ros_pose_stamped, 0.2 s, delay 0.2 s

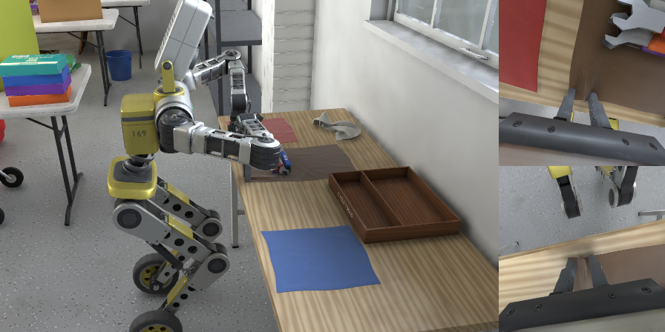R 291 -101 13, 0 0 -100, 0 100 0, 26. L 293 97 13, 1 0 -100, 0 -100 0, 26. Base. Camera 51 -1626 866, 14 87 -47, 99 -16 0
right_pose: {position: {x: 0.2905, y: -0.1009, z: 0.0132}, orientation: {x: -0.001, y: 1.000, z: 0.000, w: 0.002}}
right_gripper: {position: 0.0263}
left_pose: {position: {x: 0.2931, y: 0.0968, z: 0.0132}, orientation: {x: 1.000, y: 0.001, z: 0.003, w: 0.000}}
left_gripper: {position: 0.0263}
base: {forward: 0.0000, left: 0.0000, turn_left: 0.000}

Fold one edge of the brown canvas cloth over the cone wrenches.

right_pose: {position: {x: 0.2900, y: -0.0989, z: 0.0112}, orientation: {x: -0.001, y: 1.000, z: 0.000, w: 0.001}}
right_gripper: {position: 0.0157}
left_pose: {position: {x: 0.2928, y: 0.0951, z: 0.0112}, orientation: {x: 1.000, y: 0.001, z: 0.001, w: 0.000}}
left_gripper: {position: 0.0157}
base: {forward: 0.0002, left: 0.0001, turn_left: 0.000}
